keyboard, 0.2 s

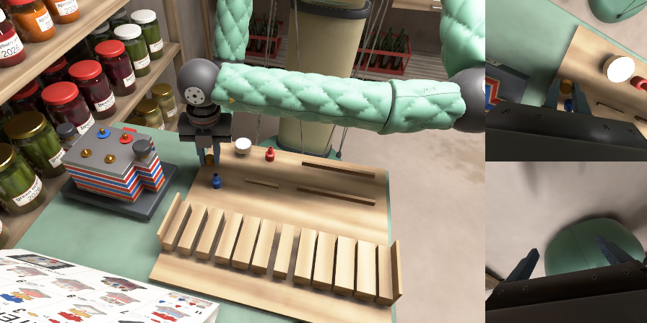R -107 1243 957, 45 87 20, -10 -18 98, 110. L -81 556 517, 0 100 1, 100 0 -4, 23. Base. Camera 1441, 0 74 67, 100 1 0

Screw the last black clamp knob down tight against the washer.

L> f1 x8
